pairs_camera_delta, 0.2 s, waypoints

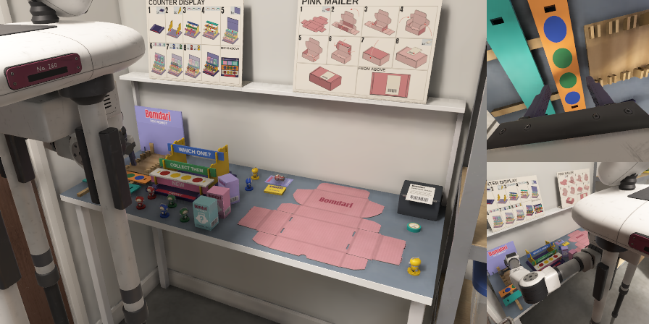R -457 23 1637, 11 84 54, 44 -52 73, 68. Base. Camera 737, -4 -91 -41

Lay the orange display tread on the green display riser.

position x=+3 y=+20 z=+14 rotation rx=-0.4 ry=+0.2 rz=-0.3 | base forward=+0 left=+0 turn_left=+0.0
